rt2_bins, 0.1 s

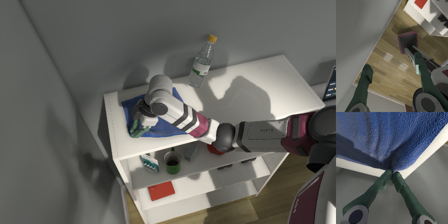R 600 -140 1089, 36 32 -87, -68 73 -1, 3. L 271 288 1315, 0 0 -100, 0 -100 0, 100. Camera 281 205 1802, 29 -53 -80, -90 -43 -4

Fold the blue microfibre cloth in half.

0 135 121 135 128 127 128 241 128 128 128 128 128 128 0
